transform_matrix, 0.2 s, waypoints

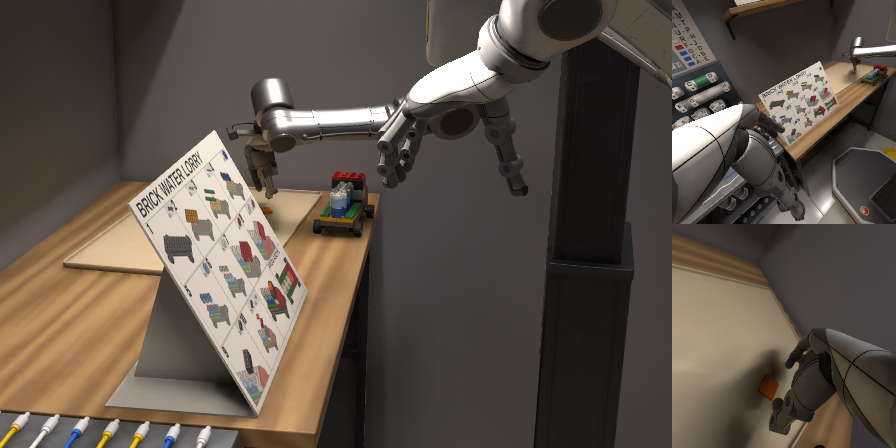R 542 -383 46, -12 -7 -99, 58 -82 -1, 33, tips 14 17 124, 16 85 126, 6 47 80, -11 43 71. L 31 500 345, -7 -33 -94, -98 19 0, 104, tips 9 10 133, 25 -112 135, 6 -113 135, -11 -113 131. Base. Camera -87 1430 578, 24 -92 -30, -97 -26 2
right matrix: 0.806 0.579 -0.121 0.542 0.575 -0.815 -0.072 -0.383 -0.140 -0.011 -0.990 0.046; gripper: 0.033; thumb: 0.014 0.017 0.124; index: 0.016 0.085 0.126; middle: 0.006 0.047 0.080; ring: -0.011 0.043 0.071
left matrix: -0.181 -0.981 -0.069 0.031 -0.923 0.193 -0.333 0.500 0.340 0.004 -0.940 0.345; gripper: 0.104; thumb: 0.009 0.010 0.133; index: 0.025 -0.112 0.135; middle: 0.006 -0.113 0.135; ring: -0.011 -0.113 0.131
base: 0.000 0.000 0.000

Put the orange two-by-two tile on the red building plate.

right matrix: 0.819 0.561 -0.120 0.544 0.555 -0.828 -0.081 -0.383 -0.145 0.000 -0.989 0.041; index: 0.017 0.085 0.125
left matrix: -0.181 -0.981 -0.069 0.030 -0.923 0.193 -0.333 0.500 0.340 0.003 -0.940 0.345
